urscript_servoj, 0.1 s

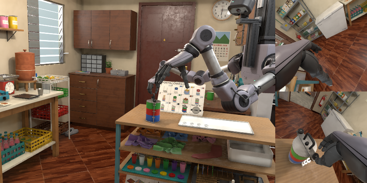R joints 49 42 54 58 -87 -50, 588 -577 1000, 0 1 -100, 86 51 0, 31, tips 15 24 125, 23 70 125, 5 70 126, -11 40 66, -27 37 59. L joints 57 26 95 27 -115 3, 592 425 1214, 0 0 -100, -100 0 0, 96, tips 15 12 123, 26 -105 124, 5 -106 125, -16 -106 122, -40 -102 103. Torso joints 789. Base. Camera 742 1395 1357, -1 -98 -18, -100 1 4
servoj([0.8560, 0.7380, 0.9501, 1.0117, -1.5139, -0.8790]) # right
rq_move(174) # right
set_thumb([0.015, 0.024, 0.125]) # right
set_index([0.023, 0.070, 0.125]) # right
set_middle([0.005, 0.070, 0.126]) # right
set_ring([-0.011, 0.040, 0.066]) # right
set_little([-0.027, 0.037, 0.059]) # right
servoj([0.9938, 0.4612, 1.6618, 0.4778, -1.9998, 0.0445]) # left
rq_move(0) # left
set_thumb([0.015, 0.012, 0.123]) # left
set_index([0.026, -0.105, 0.124]) # left
set_middle([0.005, -0.106, 0.125]) # left
set_ring([-0.016, -0.106, 0.122]) # left
set_little([-0.040, -0.102, 0.103]) # left
set_torso([0.789])
set_base([0.000, 0.000, 0.0000])

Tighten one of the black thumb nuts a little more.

servoj([0.8439, 0.7354, 0.9411, 1.0102, -1.4937, -0.8940]) # right
rq_move(172) # right
set_index([0.023, 0.070, 0.126]) # right
set_base([0.000, 0.000, 0.0003])
